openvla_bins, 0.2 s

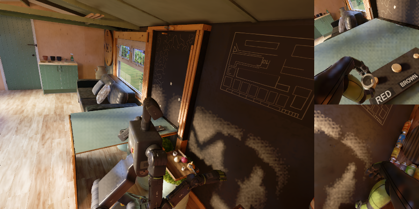R 422 513 1106, 63 54 56, 74 -64 -22, 70, tips 15 4 124, 21 89 125, 4 90 125, -12 90 122, -28 92 108. L -133 258 1882, 17 83 53, 41 43 -81, 31, tips 15 -23 124, 24 -69 125, 6 -69 125, -10 -43 56, -22 -42 51. Base. Camera 1761, 11 -92 -37

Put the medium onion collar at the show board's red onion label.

128 128 128 128 128 128 185 128 128 128 128 128 128 128 128 128 128 128 128 128 128 128 113 125 134 128 128 128 43 128 128 128 128 128 128 128 128 128 128 128 128 128 128 128 128 128 128
